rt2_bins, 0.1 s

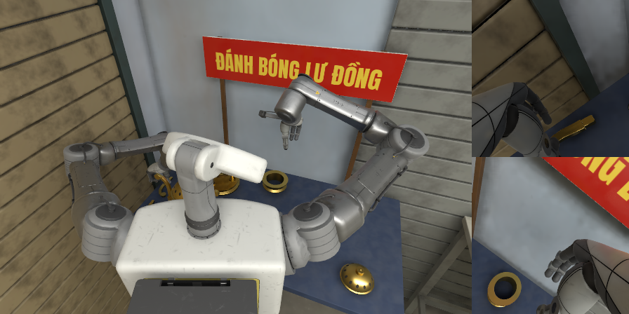R 568 -240 323, 0 0 -100, 94 -34 0, 45, tips 14 20 134, 25 81 135, 7 82 135, -12 82 131. L 658 314 33, 0 0 -100, -37 -93 0, 12, tips 16 -30 122, 18 -71 124, 7 -47 80, -11 -43 72. Base. Camera -303 -87 944, 78 4 -62, 2 -100 -3

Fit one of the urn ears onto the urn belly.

0 128 128 128 128 128 128 145 128 128 128 128 128 128 128 128 128 128 128 128 128 128 125 128 128 128 225 128 128 128 128 128 128 128 128 128 128 128 128 128 128 128
